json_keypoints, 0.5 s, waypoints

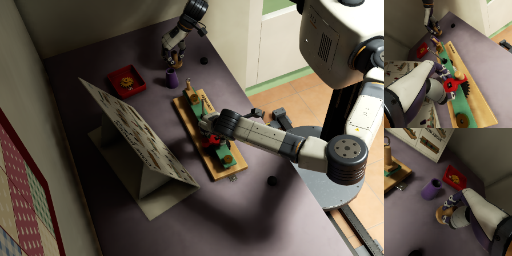R 507 -349 47, 0 0 -100, 100 0 0, 13, tips 15 32 124, 24 56 125, 6 63 125, -10 43 56, -22 42 51. L 524 74 78, 0 0 -100, -3 100 0, 36, tips 15 -20 124, 24 -71 125, 5 -72 125, -10 -43 56, -22 -42 51. Base. Camera 866 853 1252, -19 -57 -80, -92 39 -6
{"right": {"points": [507.3, -349.2, 166.8, 490.6, -349.0, 46.8, 523.6, -349.1, 46.8], "thumb": [15.3, 31.9, 124.0], "index": [24.2, 56.3, 124.8], "middle": [5.7, 63.4, 125.1], "ring": [-10.1, 43.4, 55.7], "little": [-22.1, 42.0, 51.0]}, "left": {"points": [524.2, 74.2, 197.6, 523.1, 101.8, 77.5, 525.1, 45.7, 77.7], "thumb": [15.2, -20.0, 124.4], "index": [23.8, -70.6, 125.3], "middle": [5.2, -71.8, 125.1], "ring": [-10.0, -42.9, 55.9], "little": [-21.9, -41.8, 50.7]}, "base": [0.0, 0.0, 0.000]}

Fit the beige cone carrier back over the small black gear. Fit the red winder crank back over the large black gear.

{"right": {"points": [507.3, -349.2, 166.9, 497.1, -349.0, 46.9, 517.2, -349.0, 46.9], "thumb": [18.2, 56.8, 114.2], "index": [21.7, 45.9, 120.7], "middle": [5.5, 48.5, 118.2], "ring": [-10.2, 43.6, 55.4], "little": [-21.8, 42.1, 51.2]}, "left": {"points": [525.3, 75.1, 191.4, 524.5, 95.2, 71.3, 526.0, 54.0, 71.5], "thumb": [17.4, -51.0, 115.4], "index": [21.8, -54.9, 121.3], "middle": [5.2, -57.2, 120.1], "ring": [-10.1, -43.2, 55.8], "little": [-21.4, -41.4, 51.0]}, "base": [0.0, 0.1, 0.000]}
